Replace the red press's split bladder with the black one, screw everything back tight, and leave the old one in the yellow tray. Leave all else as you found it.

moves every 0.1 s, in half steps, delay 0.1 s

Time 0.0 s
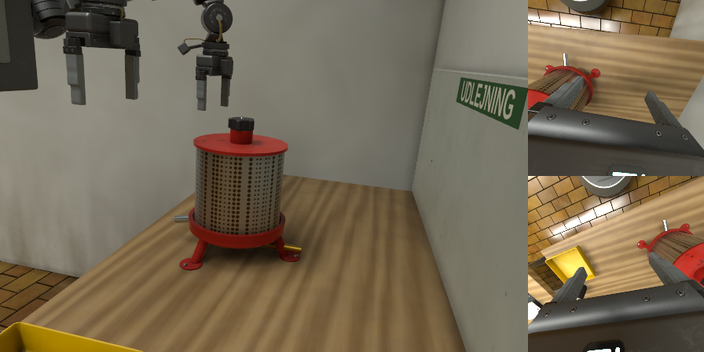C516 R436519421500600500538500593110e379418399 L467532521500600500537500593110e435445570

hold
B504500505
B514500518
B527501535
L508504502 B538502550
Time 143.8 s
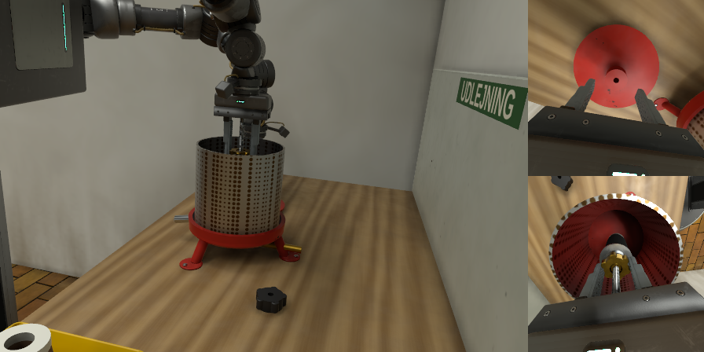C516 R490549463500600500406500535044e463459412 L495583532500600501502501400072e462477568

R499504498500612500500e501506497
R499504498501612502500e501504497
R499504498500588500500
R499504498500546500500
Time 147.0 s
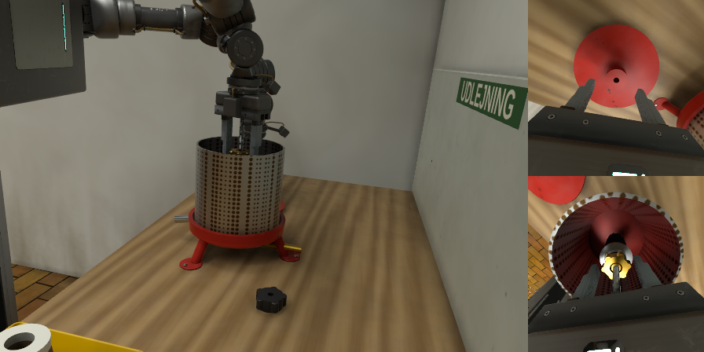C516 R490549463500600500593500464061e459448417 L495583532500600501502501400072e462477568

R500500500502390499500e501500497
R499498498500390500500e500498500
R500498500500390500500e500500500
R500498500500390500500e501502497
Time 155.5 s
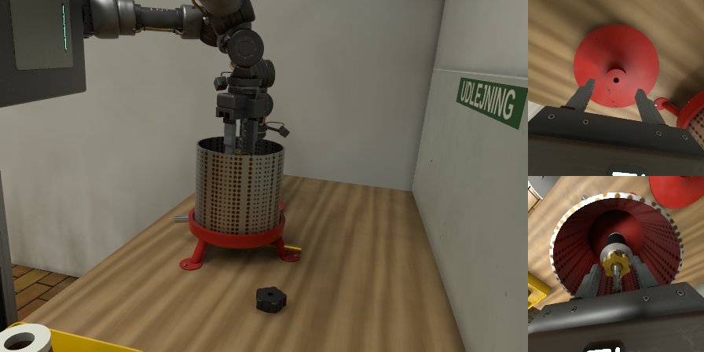C516 R490549463500600500560499580044e459446418 L495583532500600501502501400072e462477568

R499500498500500500460
R499500498500508500490 L499504498
R499500498500544500490 L499522498
R499500498500584500490 L499542498498500501500
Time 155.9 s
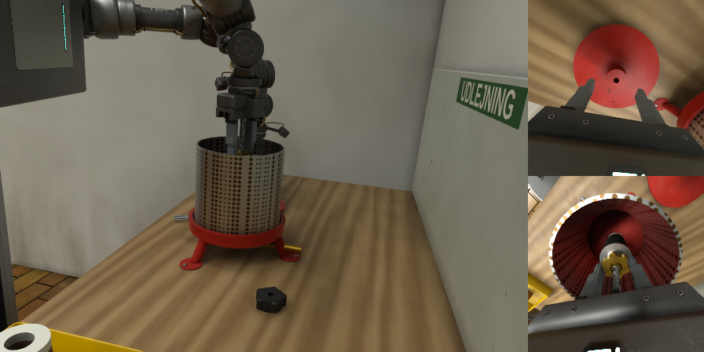C516 R490549463500600500570499572044e459447417 L495585532500600501502501400072e462478568

R499500498500606500500 L500554500e499548498
R499500498501612502500 L500556500e499550496
R499500498501610502500 L498546501
R499500498501610502500 L499532498
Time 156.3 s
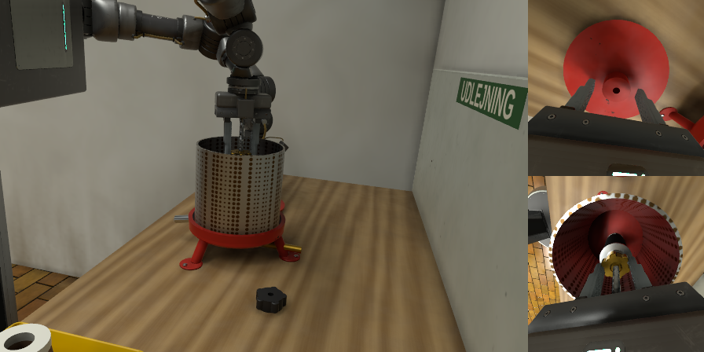C516 R490549463501600500600499502044e461452414 L495596532500600500502500400072e462488566

R499500498501612502500 L500516500
R499500498501610502500
R499500498501610502500
R499500498500610500500e506520492
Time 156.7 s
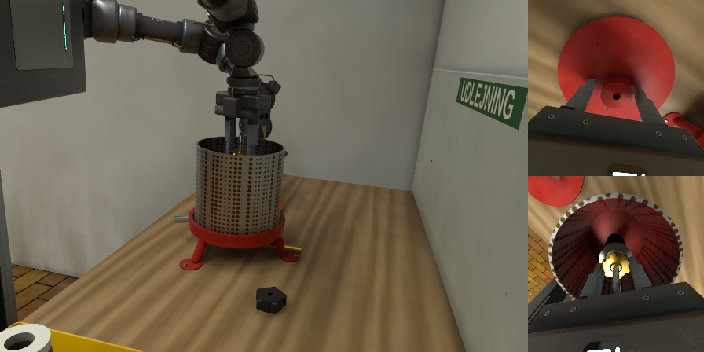C516 R490549463501600499577499436044e463457412 L495598532500600500502500400072e462489566

R499500498502610499500e502504499 L499500498
R499500498502610499500
R499500498502610499500e501500496
R499502498501610502500e499494503
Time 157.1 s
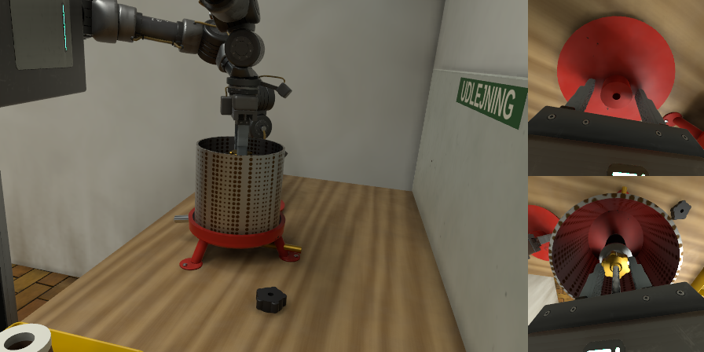C516 R490549463501600499507499400044e464459411 L495598532500600500502500400072e462489566

R499502498501610502500e499498498
R499502498501610502500e500502500
R499502498500612500500e501504496
R499502498500612500500e500500500
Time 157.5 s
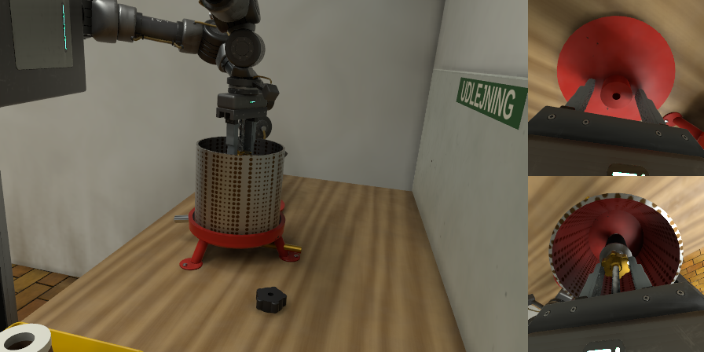C516 R490549463500600500426500433044e464459411 L495598532500600500502500400072e462489566

R499502498500610500500e500500500
R499502498500612500500e499498504
R499502498500612500500e500502500
R499502498500610500500e501502502
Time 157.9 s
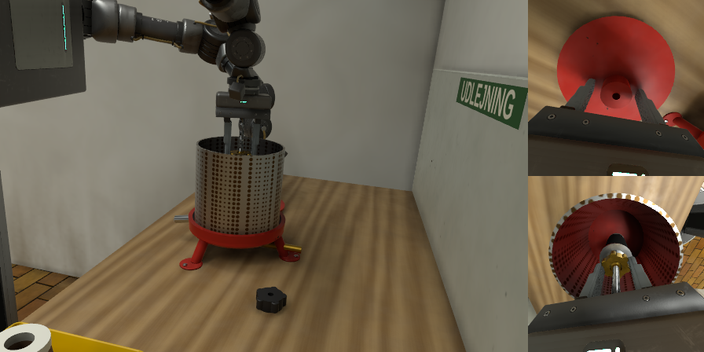C516 R490549463500600500400500507044e463459412 L495598532500600500502500400072e462489566

R499502498500610500500e502506499
R499502498500612500500e501504497
R499504498501610502500e501506497
R499504498501602502500e500500500
